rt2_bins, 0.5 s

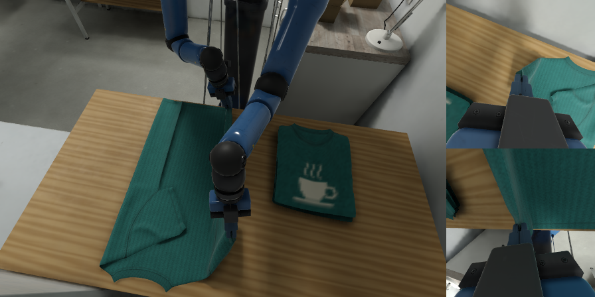R 250 7 68, -2 31 -95, 4 -95 -31, 5. L 748 102 158, 47 17 -86, 25 -97 -6, 3. Base. Camera 874 83 787, -50 -7 -86, -19 98 3

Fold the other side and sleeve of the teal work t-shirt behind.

0 128 107 132 154 128 128 239 130 89 143 133 125 105 255 128 128 128
